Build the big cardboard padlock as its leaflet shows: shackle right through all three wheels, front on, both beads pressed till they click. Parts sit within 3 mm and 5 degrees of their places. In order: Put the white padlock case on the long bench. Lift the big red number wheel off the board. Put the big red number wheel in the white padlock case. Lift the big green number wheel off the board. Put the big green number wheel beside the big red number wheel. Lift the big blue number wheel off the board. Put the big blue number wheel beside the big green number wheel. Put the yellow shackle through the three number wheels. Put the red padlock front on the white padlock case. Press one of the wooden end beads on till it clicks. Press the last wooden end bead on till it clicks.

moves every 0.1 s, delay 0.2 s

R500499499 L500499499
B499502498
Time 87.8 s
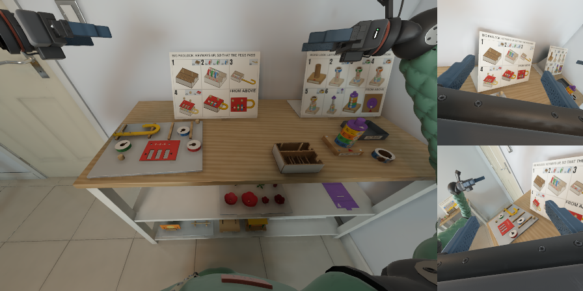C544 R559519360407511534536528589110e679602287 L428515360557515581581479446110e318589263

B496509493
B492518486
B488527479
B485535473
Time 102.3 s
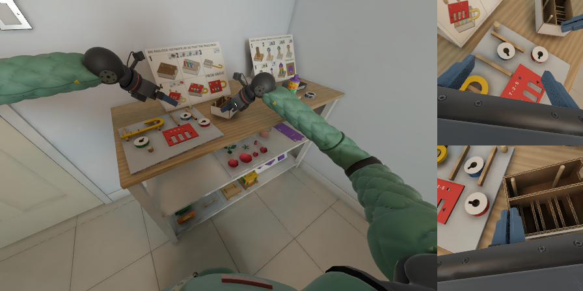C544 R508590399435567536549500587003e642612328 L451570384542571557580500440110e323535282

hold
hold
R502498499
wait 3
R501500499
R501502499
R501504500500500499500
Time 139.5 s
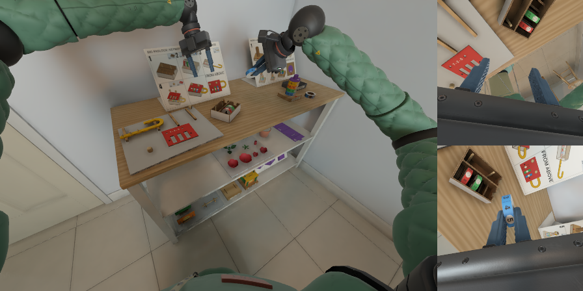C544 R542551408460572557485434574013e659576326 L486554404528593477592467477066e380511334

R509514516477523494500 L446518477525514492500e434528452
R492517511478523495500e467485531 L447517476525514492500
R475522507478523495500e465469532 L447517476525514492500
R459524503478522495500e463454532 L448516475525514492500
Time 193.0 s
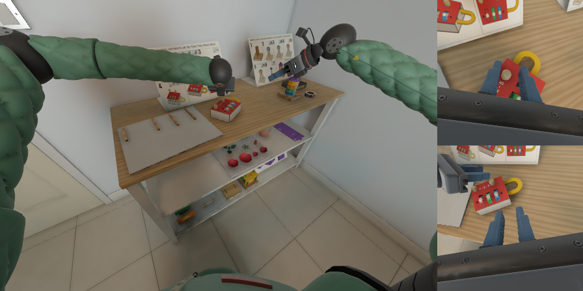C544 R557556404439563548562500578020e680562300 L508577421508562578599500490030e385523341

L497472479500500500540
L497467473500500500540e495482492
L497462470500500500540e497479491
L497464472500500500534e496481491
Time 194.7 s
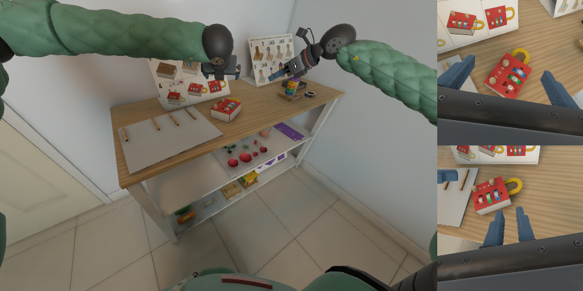C544 R557556405439563548562500578020e680562300 L507555404508562578599500490110e379509333

done
